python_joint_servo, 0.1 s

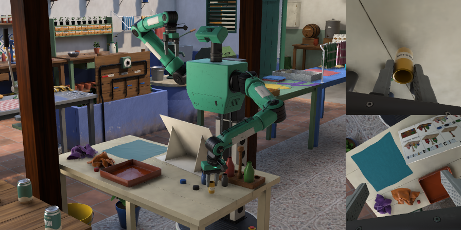R joints 154 39 -98 114 -29 100 -86, 305 -134 621, -4 0 -100, 30 96 -1, 110. L joints 73 54 -92 74 97 -74 -104, 622 423 61, -12 -17 -98, 86 -52 -1, 29. Torso joints 701. Base. Camera 2198 1655 887, -71 -67 -24, -68 73 -1
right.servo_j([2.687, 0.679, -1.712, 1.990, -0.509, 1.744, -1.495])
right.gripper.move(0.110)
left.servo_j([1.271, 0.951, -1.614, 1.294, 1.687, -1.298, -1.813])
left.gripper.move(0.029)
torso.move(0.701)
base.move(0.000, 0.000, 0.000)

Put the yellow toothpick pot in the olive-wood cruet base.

left.servo_j([1.314, 0.995, -1.587, 1.365, 1.692, -1.342, -1.686])
left.gripper.move(0.019)
